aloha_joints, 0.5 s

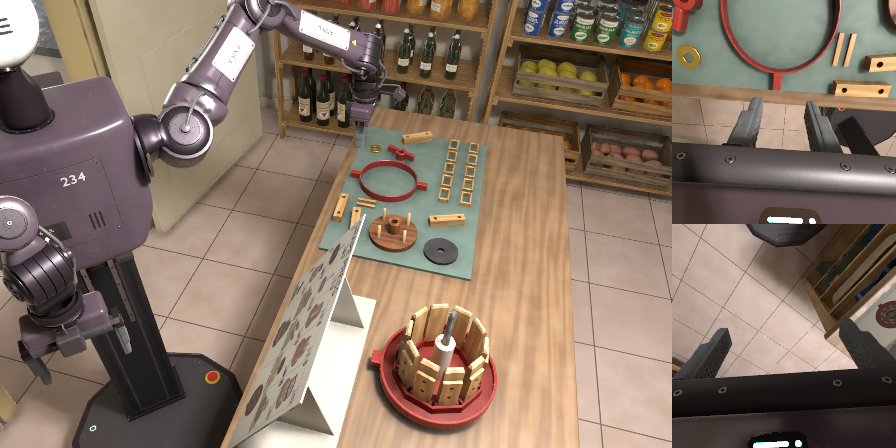R joints 152 13 -126 130 -37 36 -155, 321 -34 1097, 0 0 -100, 0 100 0, 110. L joints 47 137 -111 75 -43 41 -93, -114 723 1007, 0 -1 -100, 72 -69 0, 42. Torso joints 782. Base. Camera 913 80 1856, -63 35 -70, 47 88 2
[0.821, 2.393, -1.946, 1.318, -0.750, 0.722, -1.631, 0.38, 2.659, 0.221, -2.200, 2.272, -0.646, 0.626, -2.706, 1.00, 0.782, 0.000, 0.000, 0.000]

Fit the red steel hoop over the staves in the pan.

[0.855, 2.385, -1.994, 1.290, -0.725, 0.721, -1.640, 0.38, 2.659, 0.220, -2.200, 2.272, -0.646, 0.626, -2.705, 1.00, 0.782, 0.000, 0.000, 0.000]
